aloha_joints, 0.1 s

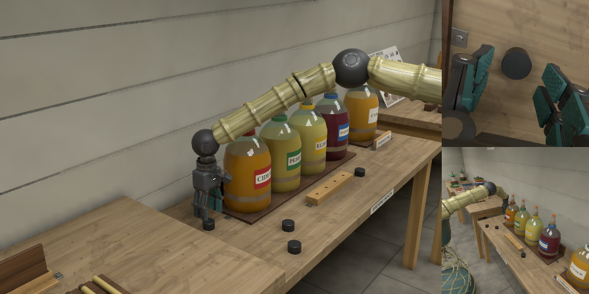R joints 104 -17 44 55 -45 -61 49, 830 290 66, 1 1 -100, -9 100 1, 59. Torso joints 564. Base. Camera -131 1107 770, 69 -63 -36, -68 -73 -3
[1.816, -0.295, 0.762, 0.958, -0.783, -1.059, 0.851, 0.52, 0.564, 0.000, 0.000, 0.000]

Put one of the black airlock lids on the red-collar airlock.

[1.812, -0.297, 0.759, 0.957, -0.784, -1.056, 0.851, 0.52, 0.564, 0.000, 0.000, 0.000]
